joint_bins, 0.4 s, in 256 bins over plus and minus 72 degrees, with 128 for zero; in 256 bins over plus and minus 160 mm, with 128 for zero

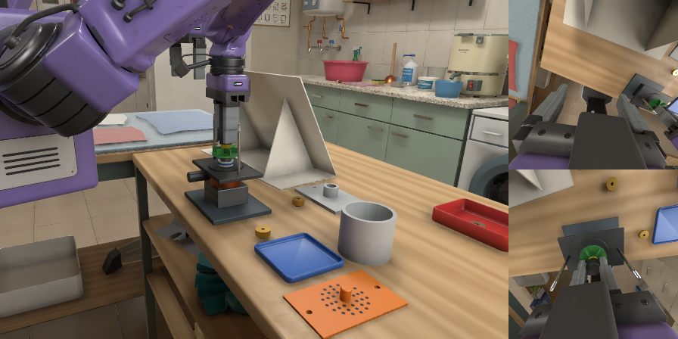R joints 135 37 56 119 -35 -86 103, 408 -118 154, 0 0 -100, -21 -98 0, 25. L joints 155 19 34 95 -3 -89 61, 490 145 259, 0 0 -100, 0 -100 0, 94. Torso joints 671. Base. Camera -65 -711 328, 65 70 -31, 74 -68 2

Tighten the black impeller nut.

140 120 115 128 134 140 176 0 128 128 128 128 128 128 128 255 128 128 128 128
